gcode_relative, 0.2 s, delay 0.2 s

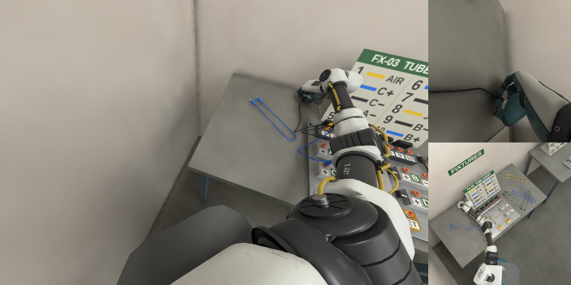R 458 -781 11, 7 -43 -90, 99 16 0, 2, tips 18 34 107, 20 57 109, 6 46 62, -10 44 55, -22 42 50. Base. Head -27 48. Camera 142 -42 487, 46 -30 -84, -45 -89 7

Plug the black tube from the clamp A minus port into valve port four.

G91 G1 X0.0 Y0.5 Z-0.7 A0.0 B0.0 C0.0 S0.0
